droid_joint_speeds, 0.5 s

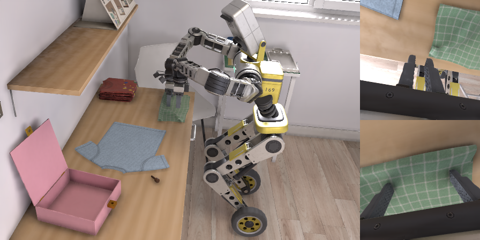R joints 102 18 -109 94 -79 74 -108, 437 -40 14, 0 0 -100, -1 -100 0, 100. L joints 129 49 -119 117 113 -81 59, 375 197 122, 0 0 -100, -1 -100 0, 18. Torso joints 229. Base. Camera 294 1763 1002, 4 -85 -53, -99 -8 6

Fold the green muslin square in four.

[0.16, 0.11, 0.07, 0.22, -0.01, 0.05, 0.10, 0.63, -0.09, -0.22, 0.05, -0.19, 0.04, 0.03, 0.02, 0.66, 0.000, 0.000, 0.000, 0.000]
